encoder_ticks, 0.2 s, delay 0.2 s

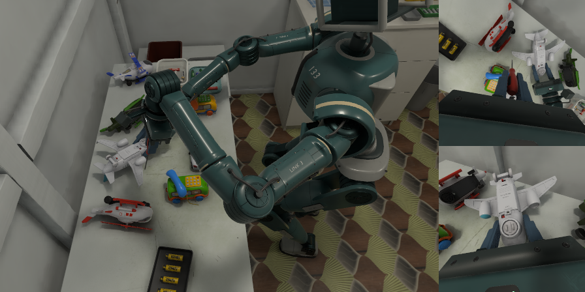R joints 80 -12 -100 43 -89 19 -8, 622 231 794, 47 70 -53, 86 -51 8, 46. L joints 98 58 -73 96 -98 104 70, 510 341 979, 27 10 -96, 57 -82 8, 17. Torso joints 257. Base. Camera 216 783 1614, 15 -60 -79, -97 -24 0
2953,1914,906,2536,1031,2266,1962,46,3158,2706,1216,3136,933,3227,2849,17,257,0,0,2048

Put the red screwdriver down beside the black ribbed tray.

2953,1915,905,2538,1029,2263,1964,37,3158,2924,1242,3262,963,3244,2370,14,257,0,0,2048
